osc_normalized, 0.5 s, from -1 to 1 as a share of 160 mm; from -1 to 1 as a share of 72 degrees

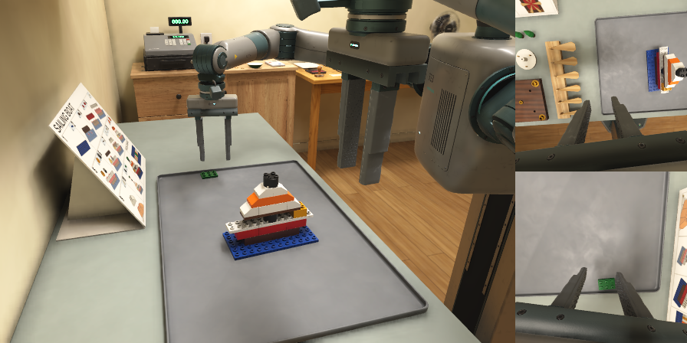R 640 -161 892, 0 1 -100, 99 11 0, 59. L 373 350 1093, 0 0 -100, 37 -93 0, 43. Camera 487 804 1295, 3 -91 -42, -100 -4 0

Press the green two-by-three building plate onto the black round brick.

[0.122, -0.218, -0.141, -0.006, 0.006, 0.129, 0.08, 0.000, -0.003, 0.001, 0.000, 0.000, 0.000, 0.33]
